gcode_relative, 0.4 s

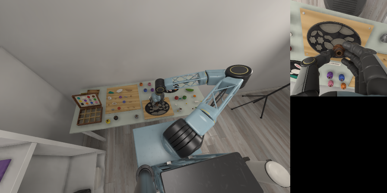R 453 -23 127, 0 0 -100, -11 99 0, 30, tips 0 -26 176, 30 20 178, 0 28 179, -30 21 177. Base. Head -12 57. Camera 9 189 988, 53 -11 -84, -20 -98 0

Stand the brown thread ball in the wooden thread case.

G91 G1 X16.6 Y91.8 Z-2.2 A0.4 B-0.1 C3.6 S15.8
